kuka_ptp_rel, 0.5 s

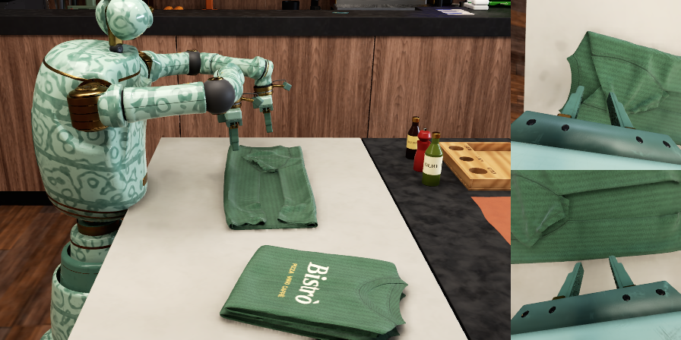R joints 106 -5 -94 90 -122 103 51, 420 105 129, 7 1 -100, 19 -98 0, 47. L joints 86 66 -76 101 111 -102 -112, 526 381 101, 15 1 -99, 4 -100 0, 43. Torso joints 256. Base. Camera 542 -1663 728, -3 93 -36, 100 3 0

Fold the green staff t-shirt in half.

R: PTP_REL {A1 0.35, A2 -4.93, A3 -0.38, A4 -5.00, A5 -0.09, A6 -0.09, A7 -0.62}
L: PTP_REL {A1 1.30, A2 -5.14, A3 1.30, A4 -10.43, A5 -1.87, A6 0.68, A7 -5.97}
L: GRIP(48.3)
